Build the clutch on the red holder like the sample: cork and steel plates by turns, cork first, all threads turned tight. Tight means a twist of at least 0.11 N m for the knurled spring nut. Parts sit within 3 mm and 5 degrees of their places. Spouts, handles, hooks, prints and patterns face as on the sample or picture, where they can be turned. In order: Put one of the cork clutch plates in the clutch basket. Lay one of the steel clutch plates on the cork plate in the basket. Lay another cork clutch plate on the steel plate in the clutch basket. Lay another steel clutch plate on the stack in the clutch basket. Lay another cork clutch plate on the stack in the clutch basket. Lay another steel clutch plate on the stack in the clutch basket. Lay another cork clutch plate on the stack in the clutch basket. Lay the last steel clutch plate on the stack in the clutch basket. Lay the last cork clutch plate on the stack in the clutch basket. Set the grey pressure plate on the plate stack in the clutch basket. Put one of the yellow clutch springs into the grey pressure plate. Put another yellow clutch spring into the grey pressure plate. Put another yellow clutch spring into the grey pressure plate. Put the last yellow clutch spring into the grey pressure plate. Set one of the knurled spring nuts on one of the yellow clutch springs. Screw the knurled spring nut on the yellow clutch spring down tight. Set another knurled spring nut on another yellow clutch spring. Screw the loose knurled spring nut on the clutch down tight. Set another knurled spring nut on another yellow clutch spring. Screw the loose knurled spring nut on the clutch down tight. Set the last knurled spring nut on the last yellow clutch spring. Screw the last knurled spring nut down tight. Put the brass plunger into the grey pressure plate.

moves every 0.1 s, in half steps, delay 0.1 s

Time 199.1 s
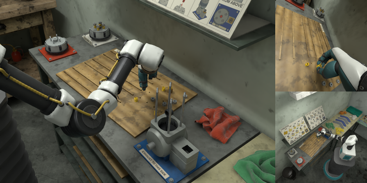C538 R508663472500600500490500600004t515538623i524557625m506557625r490541557l478541552e466625383

R486466519500468500500r500501499l500501499
R485488516499470501500
R489496512500476500500
R492496506500486500500
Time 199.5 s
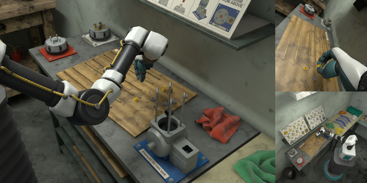C538 R506657475500600500469500595004t515538623i524557625m506557625r490542556l478542551e468622390

R494496500500494500500
Rt500508497r500501500
hold
hold
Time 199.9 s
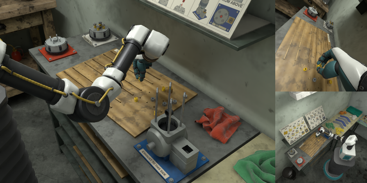C538 R505657476500600500465500594004t515538623i524557625m506557625r490543556l478542551e467621393

R497496500 B501500503
B503501511
B505501522
B508502535
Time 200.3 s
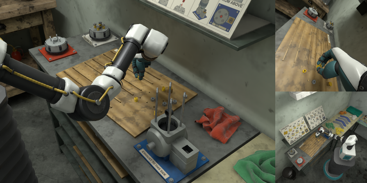C538 R503657481500600500462500593004t515538623i524557625m506557625r490543556l478542551e467621397

B511503546
B513504557
B515504566
B517505573
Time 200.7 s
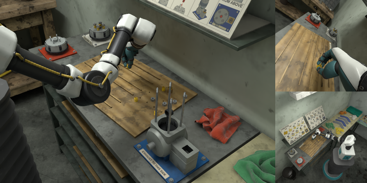C538 R487657507500600500448500586004t515538623i524557625m506557625r490543556l478542551e465621418

B518506577
B518506580
B518505581
B518505580
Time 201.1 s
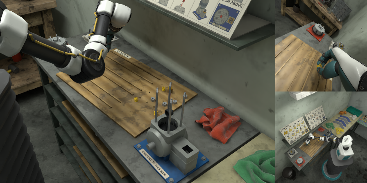C538 R462657536500600500432500574004t515538623i524557625m506557625r490543556l478542551e459621441

B518506578
Rt501508498i499495498m500495497 B517505573
B515504567
B513504559
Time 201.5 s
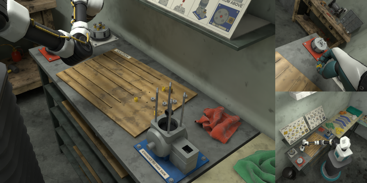C538 R427657561500600500418500557004t515537624i524557625m506556625r490543556l478542551e446621468

R501496496 B511504549
B509503538
B506501526
B503500513
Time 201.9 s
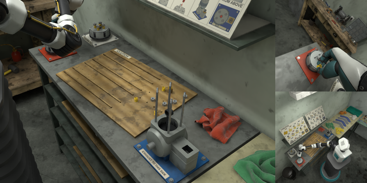C538 R404657572500600500411500546004t515537624i523556625m506556624r490543556l478542551e434621484

hold
hold
hold
hold
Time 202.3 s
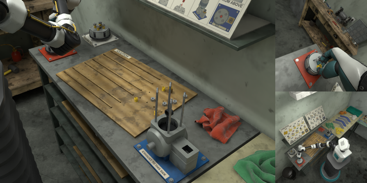C538 R403657573500600500410500545004t515537624i523556625m506556624r490543556l478542551e432621486

hold
Rt501509497m500497498
hold
hold
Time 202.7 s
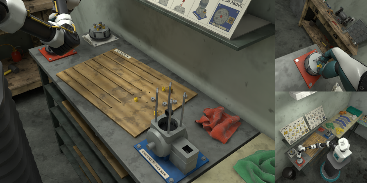C538 R402657573500600500410500545004t515537624i523556625m506556624r490543556l478542551e431621487

R490496499500488500500
R480496500500476500500
R470496501500468500500
R470496501500464500500
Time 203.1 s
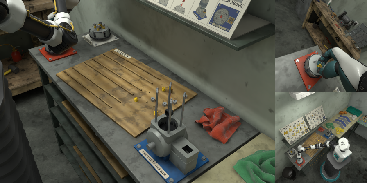C538 R400657573500600500406500535004t515537624i524556625m506556624r490543556l478542551e429621489

R470496501500464500500
R472498501500466500500
R480502500500476500500
R488506499502486500500
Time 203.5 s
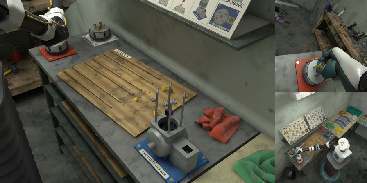C538 R394658574500600500400500509004t515537624i524556625m506556624r490543556l478542551e418617497

R496506496
R498500496500498500500
hold
hold
